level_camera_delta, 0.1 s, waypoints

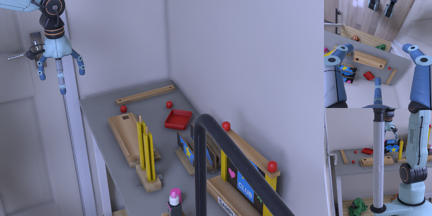R -353 799 1483, 0 100 0, -18 0 98, 124, tips 0 -70 147, 61 35 147, -61 35 147. Base. Camera 1100, -3 53 85, 100 5 0

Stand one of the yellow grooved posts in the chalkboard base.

R537499440499551500481t500507500i489494500m511494500
